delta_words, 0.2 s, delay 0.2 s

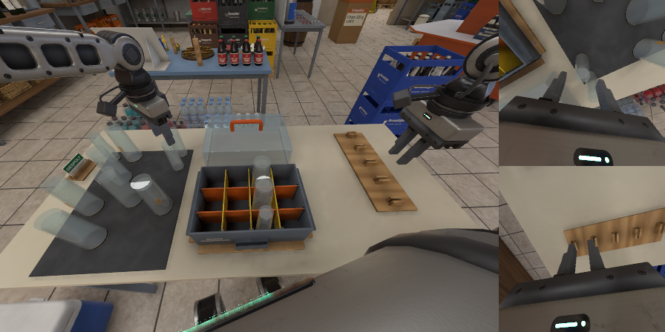R 359 288 274, 0 100 1, -4 -1 100, 22. L -248 314 373, 0 100 0, -79 0 62, 56. Base. Head -19 50. Camera 460, 0 77 64, 100 0 0

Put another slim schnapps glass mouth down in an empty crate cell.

L down 29 near 1
